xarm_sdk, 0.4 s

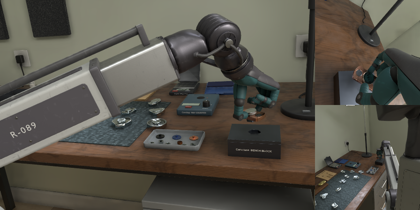R 515 -463 72, 0 1 -100, 88 -47 0, 8, tips 18 26 105, 18 67 105, 7 33 70, -8 29 65, -17 31 57. Base. Camera -171 -635 348, 81 50 -31, 49 -86 -10
arm.set_servo_cartesian([515.3, -462.7, 72.3, -179.9, -0.4, 62.1])
arm.set_gripper_position(75)
arm.move_thumb(18.1, 26.3, 105.3)
arm.move_index(17.8, 66.5, 104.8)
arm.move_middle(6.7, 32.5, 69.7)
arm.move_ring(-7.7, 28.9, 64.6)
arm.move_little(-16.8, 31.1, 56.7)
base.move(0.0, 0.0, 0.0)

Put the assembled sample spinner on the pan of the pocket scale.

arm.set_servo_cartesian([570.7, -414.4, 77.7, -179.3, -0.7, 61.4])
arm.set_gripper_position(0)
arm.move_thumb(18.9, 37.1, 99.9)
arm.move_index(19.2, 58.2, 101.5)
arm.move_middle(6.7, 32.6, 69.8)
arm.move_ring(-8.0, 29.2, 63.2)
arm.move_little(-16.2, 31.1, 57.5)
base.move(0.2, -0.1, 0.0)
